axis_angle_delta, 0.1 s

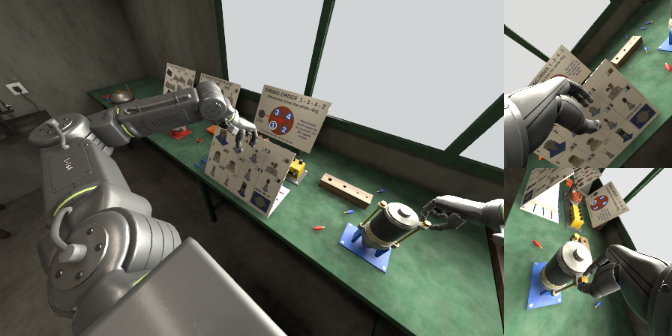R 580 -171 249, 0 0 -100, 59 80 0, 4, tips 12 27 104, 13 51 106, 5 37 62, -8 34 56, -17 33 50. L 454 357 317, 0 0 -100, -98 17 0, 33, tips 12 -16 105, 20 -62 105, 5 -63 106, -8 -34 55, -18 -33 50. Base. Camera 116 53 665, 55 45 -70, 64 -77 0

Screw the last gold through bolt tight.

right position: 0.0 0.0 -0.1; rotation: 0.00 0.00 -1.00 24.4; gripper: 0.0; thumb: 0.1 1.2 -0.4; index: 0.2 -1.2 -0.5; middle: 0.0 0.0 -0.3; ring: 0.0 0.0 -0.3; little: 0.0 0.0 -0.2
left position: 0.0 0.0 0.0; rotation: -0.24 0.97 -0.02 0.1; gripper: 3.4; thumb: 0.0 0.0 0.0; index: 0.0 0.0 0.0; ring: 0.0 0.0 -0.1; little: 0.0 0.0 0.0
base: 0.0 0.0 0.0
